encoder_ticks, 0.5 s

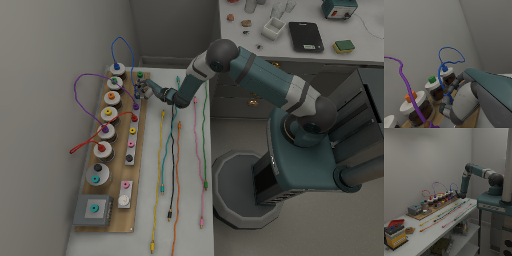R joints 25 70 95 -60 73, 695 -262 73, 90 21 -38, 25 -97 7, 2, tips 19 36 106, 18 61 107, 6 45 63. Torso joints 747. Base. Camera 477 358 994, -5 -44 -90, -100 -1 6
2338,2842,3132,1365,2878,2,19,36,106,18,61,107,6,45,63,747,0,0,2048

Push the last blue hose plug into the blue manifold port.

2337,2858,3121,1360,2879,0,19,50,97,20,48,100,6,45,63,747,0,0,2048
